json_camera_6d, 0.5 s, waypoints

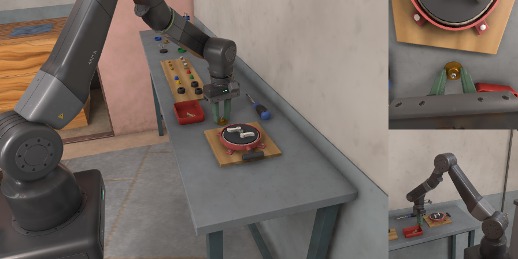R 92 -42 1033, 5 84 53, -90 27 -34, 29. Base. Camera 542, -6 -84 -53
{"arm": {"position": [0.092, -0.042, 1.033], "rotation": [0.428, 0.463, -0.776, -0.902, 0.271, -0.336], "gripper": 0.029}, "base": [0.000, 0.000, 0.000]}

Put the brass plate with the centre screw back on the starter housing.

{"arm": {"position": [0.091, -0.039, 1.034], "rotation": [0.426, 0.465, -0.776, -0.903, 0.271, -0.334], "gripper": 0.016}, "base": [0.000, 0.000, 0.000]}
